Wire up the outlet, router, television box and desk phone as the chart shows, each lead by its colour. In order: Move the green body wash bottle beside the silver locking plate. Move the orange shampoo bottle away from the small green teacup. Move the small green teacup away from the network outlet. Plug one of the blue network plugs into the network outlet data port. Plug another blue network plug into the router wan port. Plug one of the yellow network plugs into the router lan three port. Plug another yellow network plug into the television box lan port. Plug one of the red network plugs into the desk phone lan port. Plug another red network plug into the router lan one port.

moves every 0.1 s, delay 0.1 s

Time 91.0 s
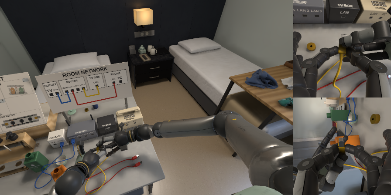C543 R444662333404523481520597514007t500486644i523578645m500511645r477586642e574603322 L442662328504560580598482509008t500514644i523422645m500488646r477417643e383618212

Rt500499500m500501500
Rr500501499
Rt500500499m500500499
Rt500500499i500502499m500501500
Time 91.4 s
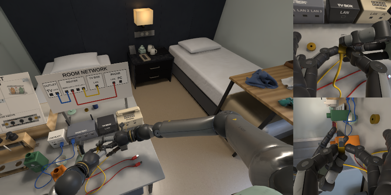C543 R444662333404523481521597514011t500484644i523578645m500512646r477586642e575603322 L442662327504560580598482509008t500514644i523422645m500488646r477421645e382618212

Rt500497499m500504500r500502499
hold
hold
Rt500499500m500501500
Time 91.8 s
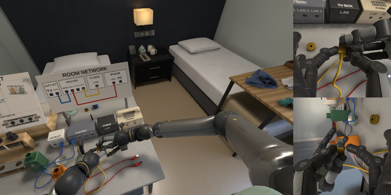C543 R444662333404523481521597514016t500481644i523579644m500516646r477588641e574603322 L442662327504560580598482509008t500514644i523422645m500488646r477421645e382618212

R504498500i500503499r500501499
R509497501t500500501i500513493m500502501r500508494
R519493503t500499501i500517490r500509493
R531488505i500516490m500502501r500510492
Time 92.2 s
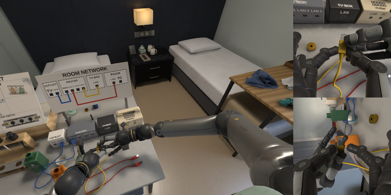C543 R447662334404523481521597514018t500481644i523586641m500517646r477591638e576603322 L442662327504560580598482509008t500514644i523422645m500488646r477421645e383618212

R538484508497502496500i500511492r500508493 L499499501500499501500
R538480510493505489500i500507494m500501500r500506495 L496498505499497502500
R530482511491507483500t500499500m500501500r500504497 L489501511497494503500e504503514
R519489510489509480500i500503498 L481507519494490505500e508507522
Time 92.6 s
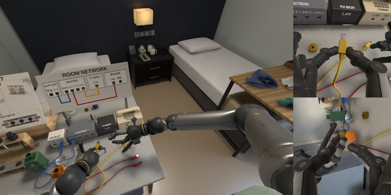C543 R462655338407532485532595506020t500480644i523598633m500518647r477601630e589594322 L441662329501561579598484512008t500514644i523422645m500488646r477421645e383618213

R510495509488509479500i500502498r500501499e500475511 L476516525493488506500e516512526
R506499510488509478500i500504496 L474525527492486507500e525519525
R504501509489509478500 L476529524493488507500e526517524
R504502508489510478500 L482531520495491505500e520511523
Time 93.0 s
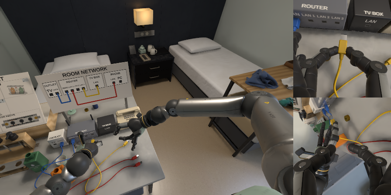C543 R467654343419558489559579484022t500479645i523600631m500519647r477602629e592583325 L430671340481569570595495531008t500514644i523422645m500488646r477421645e389623223

R504503508488510478500 L488525515497494503500e513505519
R503505509488510478500 L494517509
R503506509489509478500 L496509505
R503507508489509478500
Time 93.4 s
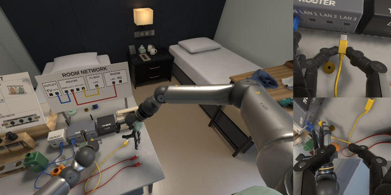C543 R469657347439579488576553462022t500479645i523602629m500519647r477602629e582576331 L425680346474571566593500538008t500514644i523422645m500488646r477421645e395626230

R502510508488510478500
R502514509488510478500
R502518509489509479500
R502524507490508482500
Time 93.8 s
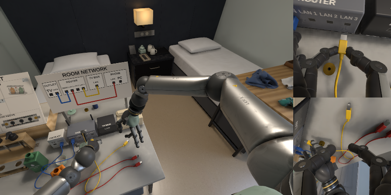C543 R471663351465591479581518444022t500479645i523602629m500519647r477602629e563572336 L425681346474571566593500537008t500514644i523422645m500488646r477421645e396626230

R502524505494506487500
R502519502497503493500
R501511500
hold
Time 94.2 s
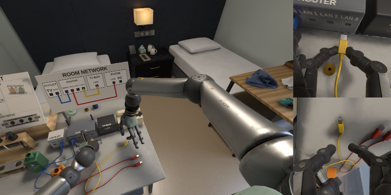C543 R472672353478594473578500437022t500479645i523602629m500519647r477602629e546574335 L425681346474571566593500537008t500514644i523422645m500488646r477421645e396626230

hold
R501500499
hold
hold
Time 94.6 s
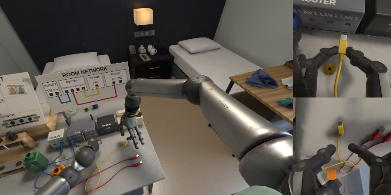C543 R472673353478594473578500438022t500479645i523602629m500519647r477602629e544575335 L425681346474571566593500537008t500514644i523422645m500488646r477421645e396626230

L501499500
L501498502500499501500
L502498505499499501500
L502498507499499501500
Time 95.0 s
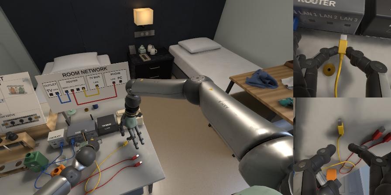C543 R472673353478594473578500438022t500479645i523602629m500519647r477602629e545575335 L425681347473570565592500538008t500514644i523422645m500488646r477421645e396626231

L501498509
L499498510500499500500
L498498509
L499498507
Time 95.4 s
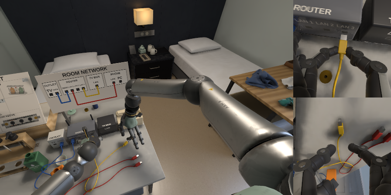C543 R472673353478594473578500438022t500479645i523602629m500519647r477602629e544575335 L425680351472571564592501539008t500514644i523422645m500488646r477421645e399627234

L498499505
L499499503
hold
hold
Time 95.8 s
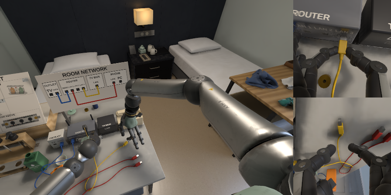C543 R472673353478594473578501438022t500479645i523602629m500519647r477602629e544575335 L424680353472571564592501539008t500513644i523422645m500488646r477421645e400627236

L500499501
L498499505
L497498509
L497498509
L497497508
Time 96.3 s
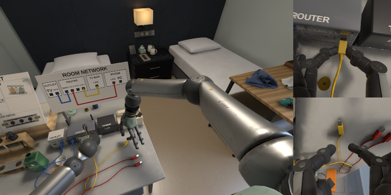C543 R471673353478594473578501438022t500479645i523602629m500519647r477602629e544575335 L424681355472571564592501539008t500513643i523422645m500488646r477421645e401628237

L497497508
L497497509t500475487m500541472r500501500
L497498509
L497497507
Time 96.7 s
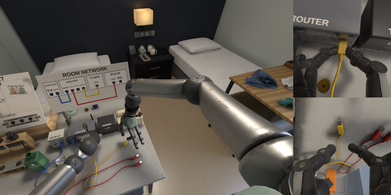C543 R471673353478594473578501438022t500479645i523602629m500519647r477602629e544575335 L423680356472571564592501539008t500513643i523422645m500488646r477422645e401628238

L497497508t500474486m500540473
L497497509
L496496510
hold
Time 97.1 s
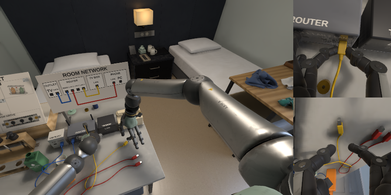C543 R471673354478594473578501438022t500479645i523602629m500519647r477602629e544575336 L423681357472572564592502539008t500513643i523422645m500488646r477422645e402628239

hold
L500499499501500500500
L500497498
L501498498
L502497496
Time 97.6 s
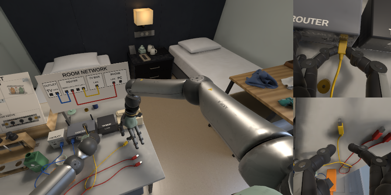C543 R471673353478594473578500438022t500479645i523602629m500519647r477602629e544575335 L423681355472572564592501539008t500513643i523422645m500488646r477422645e402628237

L502497496
R501498498
hold
hold
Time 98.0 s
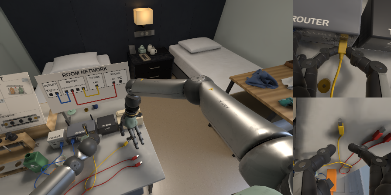C543 R472673353478594473578500438022t500479645i523602629m500519647r477602629e545575334 L423680355472571564592501539008t500514644i523422645m500488646r477422645e401628236

L501499499
hold
L501498498
hold
L500499499
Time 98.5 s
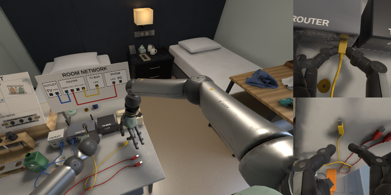C543 R472673353478594473578500438022t500479645i523602629m500519647r477602629e545575335 L423680355472571564592501539008t500513644i523422645m500488646r477422645e401628236

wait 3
Lt500475486m500538475
L501499499t500487495m500520491
Lt500501500m500501500
Lm500499500
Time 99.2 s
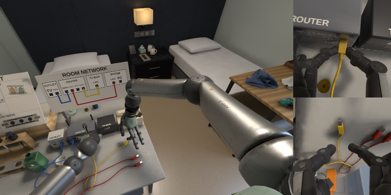C543 R472673353478594473578500438022t500479645i523602629m500519647r477602629e545575335 L423680355472571564592501539009t500514644i523422645m500487646r477422645e401628236

hold
Lt500500499m500500499
Lt500501500i500498499m500499500r500498499
Lt500504500m500497500
hold
Li500498499r500498499
Li500488494m500498500r500489494
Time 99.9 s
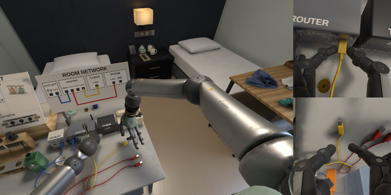C543 R471673353478594473578500438022t500479645i523602629m500519647r477602629e545575335 L423680355472571564592501539017t500518644i523421644m500483647r477421644e401628236

R501501499 L501496496t500501501i500484491r500486492
R501504499500500499500 L503491492t500501501r500483489
R500509498 L506482486i500488491r500487491
R499514498 L508472481500499500500i500491493r500490493
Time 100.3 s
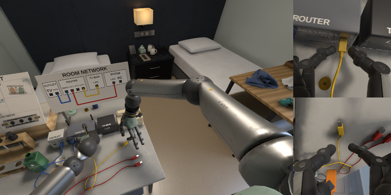C543 R472674353479594473578500438022t500479645i523602629m500519647r477602629e544575335 L424679354472571564592501539021t500520645i523407637m500481647r477408637e401628235

R500514498 L509467479
R501510499 L510466479i500496497r500497498
R501505499 L509472482
L506481488
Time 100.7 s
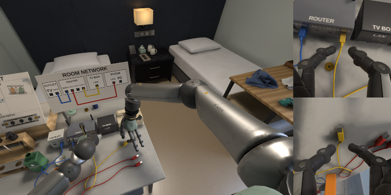C543 R471680353479594473578500438022t500479645i523602629m500519647r477602629e541578334 L428666345471571564592501540021t500520645i523398630m500481647r477398630e396626231

L503489494
hold
hold
R501499499
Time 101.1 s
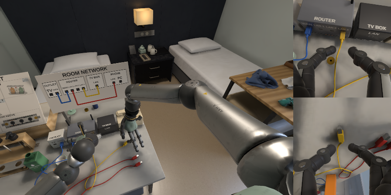C543 R471680353479594473578500438022t500479645i523602629m500519647r477602629e541578333 L429660342471571564592501540021t500520645i523397629m500481647r477398629e395625231

hold
hold
hold
R501499498
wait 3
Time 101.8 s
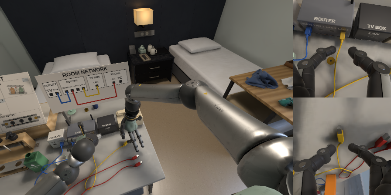C543 R471680352479594473578500438022t500479645i523602629m500519647r477602629e542578334 L429660342471571564592501540021t500520645i523397629m500481647r477398629e395625231

R501501499
R500503500
R500504500501499500500
R500504501501498500500
R501504501
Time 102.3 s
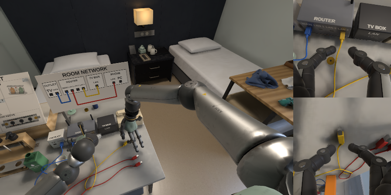C543 R471681353479594473579500438022t500479645i523602629m500519647r477602629e541579333 L429660342471571564592501540021t500520645i523397629m500481647r477398629e395625231

R501505500500499500500
R501505499500499500500
R501505499
R501505499
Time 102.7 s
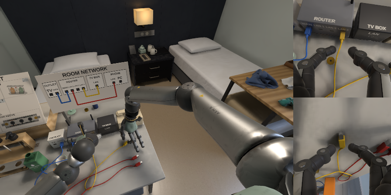C543 R471684353480594473580500440022t500479645i523602629m500519647r477602629e538580332 L429660342471571564592501540021t500520645i523397629m500481647r477398629e395625231

R501505499
R501505499
R500504499
R500504499
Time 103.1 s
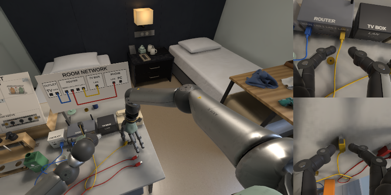C543 R471687353480594473580500440022t500479645i523602629m500519647r477602629e537582332 L429660342471571564592501540021t500520645i523397629m500481647r477398629e395625231

R501505499
R501505499
R501505499
R501499498t500499501
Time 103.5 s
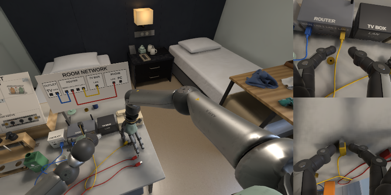C543 R471689354480594473580500440021t500480644i523602629m500519647r477602629e536583331 L429660342471571564592501540021t500520645i523397629m500481647r477398629e395625231

hold
R501499499
hold
hold
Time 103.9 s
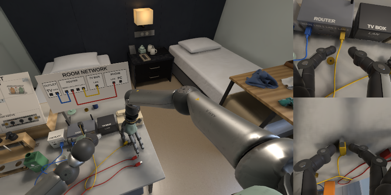C543 R471688353480594473580500440022t500480645i523602629m500519646r477602629e536583331 L429661342471571564592501540021t500520645i523397629m500481647r477398629e395625231

hold
Rt500503500m500498500
Rt500505500m500495500
hold
Rt500505500m500495500
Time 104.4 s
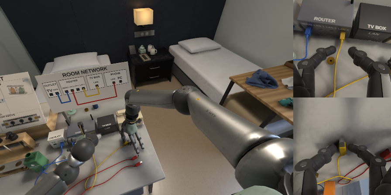C543 R471688354480594473580500440017t500482645i523602629m500516647r477602629e536583331 L429661342471571564592501540021t500520645i523397629m500481647r477398629e395625231

Rt500502499m500497499
Rt500511496i500497503m500484494r500497503
Rt500517493i500495504m500475488r500494505
R501499499t500512496i500494505m500483493r500494505
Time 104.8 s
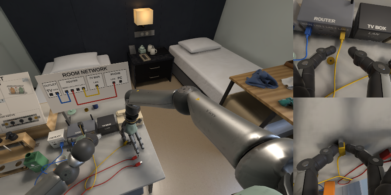C543 R471689353480594473580500440008t500485644i523601630m500511646r477601630e536583331 L429660342471571564592501540021t500520645i523397629m500481647r477398629e395625231

R501497499t500510496i500494505m500487494r500494505
R501492499500499501500i500494505r500494505 L501499498
R499485498501498503500t500509497i500493505m500487495r500493505 L502498496501501499500
R496476496503496506500i500493504r500493505 L504497495
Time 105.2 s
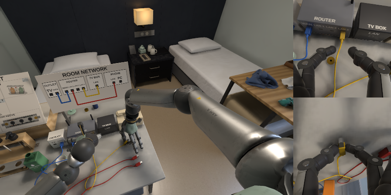C543 R471687353479594473580501441008t500486644i523594636m500512646r477594636e537582331 L429660342471571564592501540021t500520645i523397629m500481647r477398629e395625231

R494470494505493511500i500493504r500493504 L505497493501501498500
R492470491506489515500t500508497i500493504r500493504 L505497492501502498500
R490473490507487518500t500509496i500493504m500486493r500494503 L506497489501503497500
R488478491507487519500i500493504m500485493r500494503 L507495488502503496500
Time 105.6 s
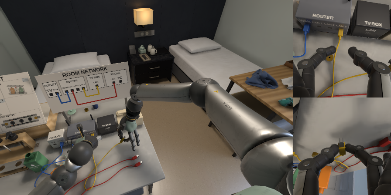C543 R467674351466591477585520452008t500486645i523586641m500512646r477586641e550577335 L431659339475571566593498537021t500520645i523397629m500481647r477398629e395627227

R488482491507487519500t500511495i500493503m500483492r500495503 L509496486503503495500
R488485490508487519500t500512495m500482492r500495502 L509495484503504495500
R488488490508487520500t500513495m500481491 L510495483503504495500
R488490491508487520500m500480491 L512495482503505494500e512509472
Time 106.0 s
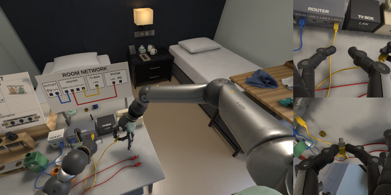C543 R461667347446581478583548473007t500486644i523578645m500512646r477579645e563578335 L434657333484570570594489532021t500520645i523397629m500481647r477398629e398630217

R488492492507487519500r500499500 L512495482503505493500e515508470
R488494491507487519500t500512495m500481492 L512496482503505493500e515507470
R488495491508487519500 L512497484504505494500e512504475
R488497491508487520500t500511496m500483493 L511499487503505494500e508502480
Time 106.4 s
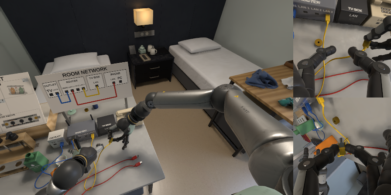C543 R456664344429566474569572495007t500487644i523578645m500512646r477578645e569582333 L440656326496568573595479524021t500520645i523397629m500481647r477398629e403633205

R487498491508487520500t500510496m500485493 L510500490503504495500e504500486
R487501491508487519500t500509497m500486494 L509503494502503495500
R487502492507488518500t500508497m500487495 L507504498502503496500
R489503493506490516500t500507497m500488495 L504505501
